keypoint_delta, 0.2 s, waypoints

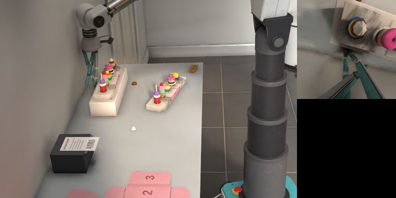R -296 935 1857, -3 100 0, -34 -1 -94, 48, tips 0 79 173, -2 8 213, -1 -3 213. Base. Camera 964, -4 49 87, 100 8 0

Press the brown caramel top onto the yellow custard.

R508500494504500496504501505t500500501i498497499m500502500 B500500500
